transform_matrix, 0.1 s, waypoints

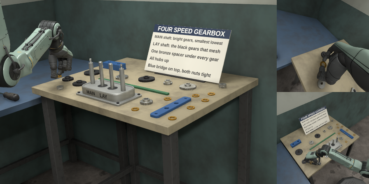R 486 280 38, -6 11 -99, 86 52 0, 11, tips 23 35 129, 24 75 131, 8 54 75, -13 51 67. Base. Camera -426 -1104 494, 67 67 -32, 69 -72 -6
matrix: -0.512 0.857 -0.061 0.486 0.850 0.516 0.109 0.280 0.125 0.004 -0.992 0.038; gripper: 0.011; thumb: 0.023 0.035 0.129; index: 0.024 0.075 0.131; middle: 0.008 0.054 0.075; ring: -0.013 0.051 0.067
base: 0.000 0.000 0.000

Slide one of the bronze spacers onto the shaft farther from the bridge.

matrix: -0.510 0.858 -0.064 0.494 0.851 0.514 0.108 0.216 0.125 0.000 -0.992 0.081; gripper: 0.000; thumb: 0.023 0.038 0.127; index: 0.025 0.071 0.129; middle: 0.008 0.053 0.076; ring: -0.013 0.051 0.068
